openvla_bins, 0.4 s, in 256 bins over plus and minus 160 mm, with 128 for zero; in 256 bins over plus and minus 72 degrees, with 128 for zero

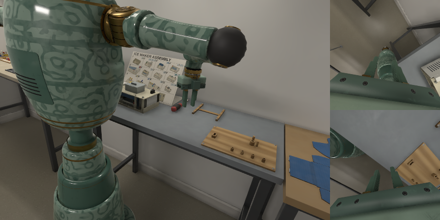R 102 -28 822, -7 91 41, 92 -10 38, 30. L -569 -239 1155, -7 91 42, 99 1 14, 38. Base. Camera 1332, 7 -91 -42

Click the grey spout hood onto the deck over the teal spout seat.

done
